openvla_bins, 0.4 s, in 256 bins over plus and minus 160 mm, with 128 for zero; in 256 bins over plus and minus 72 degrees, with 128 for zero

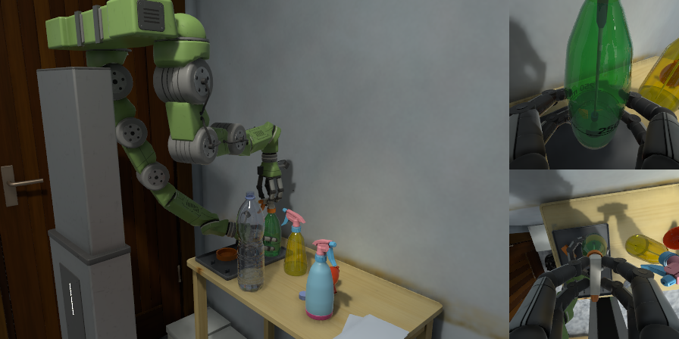R 59 113 1525, 2 97 22, 56 17 -81, 14, tips 19 -12 147, 18 17 147, -18 16 146, -18 -14 146. L 66 279 1568, 95 26 14, 9 21 -97, 66, tips 18 43 146, 18 -39 142, -18 -40 140, -18 44 146. Base. Camera 681, -1 -98 -22

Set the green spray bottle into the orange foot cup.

128 128 128 128 128 128 59 128 120 128 128 135 128 128 136 129 128 120 129 128 128 128 128 128 128 105 128 128 128 128 128 128 128 128 128 128 128 128 128 128 128
